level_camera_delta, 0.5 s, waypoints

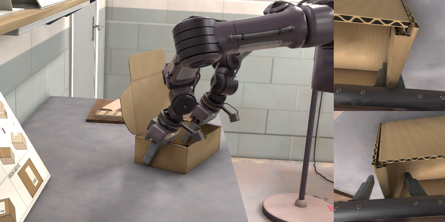R 104 520 1644, -42 88 21, -46 -1 -89, 66. L -22 528 1439, -39 90 20, -46 0 -89, 9. Base. Camera 1412, 1 26 97, 100 -5 0

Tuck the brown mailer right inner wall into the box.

R499501501500500500449 L498512501502500503495 B500500500
